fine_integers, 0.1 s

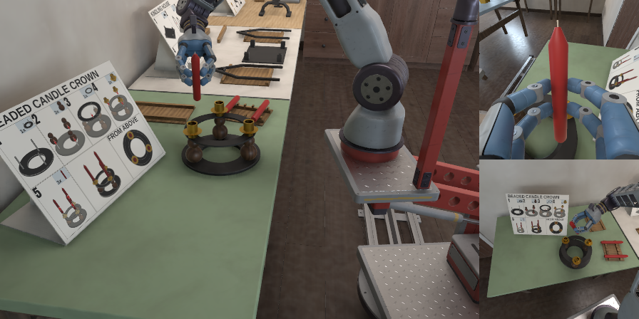R 779 -46 242, -4 87 -50, 100 5 1, 16, tips 18 -15 146, 18 16 146, -18 16 146, -18 -15 146. Base. Camera 723 1045 644, -4 -85 -52, -100 5 0
77899,-4580,24177,-15342,-16240,-8992,1552,1814,-1507,14623,1842,1645,14622,-1842,1644,14624,-1842,-1516,14616,0,0,0

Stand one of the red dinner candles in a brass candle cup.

79166,-1196,24084,-12935,-13680,-11022,81,1814,-106,14031,1842,-350,13819,-1842,-358,13757,-1842,359,13792,3,-9,-4
